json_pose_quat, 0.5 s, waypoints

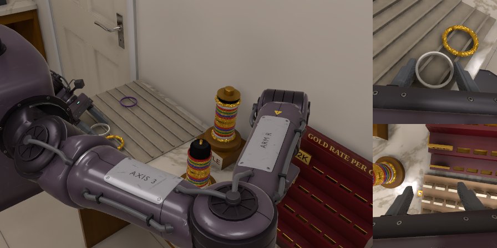R 474 -344 168, 19 20 -96, 21 -97 -15, 78. L 371 245 24, 43 -64 -64, -83 -56 0, 66. Base. Camera -62 -659 797, 54 59 -61, 76 -65 5
{"right": {"position": [0.474, -0.344, 0.168], "rotation": [0.089, -0.986, -0.096, -0.107], "gripper": 0.078}, "left": {"position": [0.371, 0.245, 0.024], "rotation": [0.200, 0.800, -0.426, 0.373], "gripper": 0.066}, "base": [0.000, 0.000, 0.000]}

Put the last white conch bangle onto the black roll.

{"left": {"position": [0.385, 0.229, 0.077], "gripper": 0.064}}
